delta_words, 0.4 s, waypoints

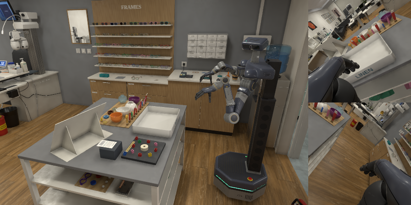R 547 637 2122, -13 99 6, -91 -15 38, 96, tips 15 -12 123, 21 106 124, 4 106 125, -13 107 122, -28 104 102. L 397 625 1585, -22 98 4, 97 22 -13, 96, tips 15 12 123, 21 -106 124, 4 -106 125, -13 -107 122, -28 -104 102. Base. Camera 1688, -1 38 93, 100 2 0

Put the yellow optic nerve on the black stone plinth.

R left 1 away 1 L right 0 tipaway 0 B553422565
